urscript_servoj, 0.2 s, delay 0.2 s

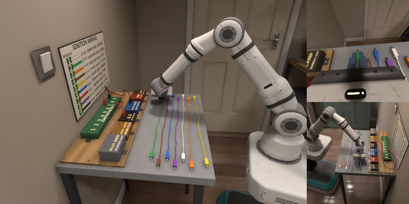R joints 1 34 104 -74 55 -52, 639 -183 865, 21 -79 -57, -97 -25 0, 11. Torso joints 364. Base. Camera 279 785 1350, 36 -81 -46, -92 -39 -4
servoj([0.0118, 0.6004, 1.8095, -1.3003, 0.9654, -0.9042])
rq_move(231)
set_torso([0.364])
set_base([0.000, 0.000, 0.0000])

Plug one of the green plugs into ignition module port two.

servoj([0.0106, 0.5182, 1.7565, -1.1262, 0.9939, -1.0076])
rq_move(254)
